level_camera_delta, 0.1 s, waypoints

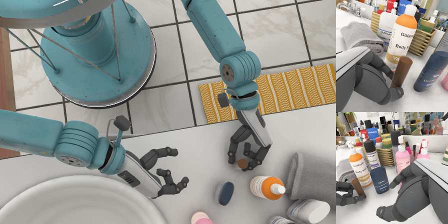R 6 760 11, 71 65 27, 36 0 -93, 30, tips 15 16 124, 15 77 125, 6 43 75. L 150 841 23, -40 56 -72, -87 0 49, 8, tips 16 -31 124, 16 -63 124, 6 -43 73. Camera 863, -2 99 17, 100 2 0

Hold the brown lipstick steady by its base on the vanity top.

R500500500500500500501t500501500i500499500m500500500 L498499501500501500492t503470487i505530486m500500496
